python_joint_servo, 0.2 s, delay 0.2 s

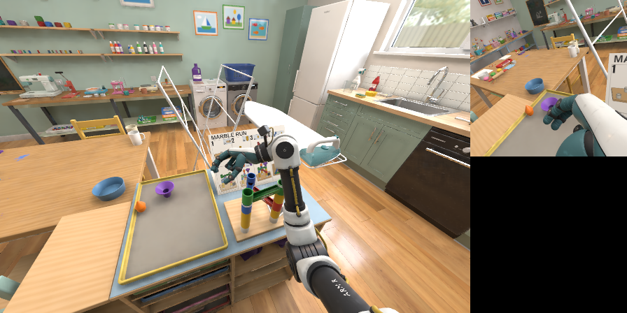R joints 41 15 114 73 -100 40, 501 -84 1068, -31 75 -59, 92 39 0, 55, tips 15 12 124, 24 82 125, 6 82 125, -10 40 66, -21 39 59. Torso joints 301. Base. Head -14 31. Camera 114 -29 1417, 79 -21 -58, -25 -97 1
arm.servo_j([0.709, 0.255, 1.990, 1.271, -1.743, 0.702])
arm.gripper.move(0.055)
arm.move_thumb(0.015, 0.012, 0.124)
arm.move_index(0.024, 0.082, 0.125)
arm.move_middle(0.006, 0.082, 0.125)
arm.move_ring(-0.010, 0.040, 0.066)
arm.move_little(-0.021, 0.039, 0.059)
torso.move(0.301)
base.move(0.000, 0.000, 0.000)
head.move(-0.249, 0.549)

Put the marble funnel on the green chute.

arm.servo_j([0.708, 0.262, 1.988, 1.278, -1.738, 0.700])
base.move(-0.009, 0.116, -0.047)
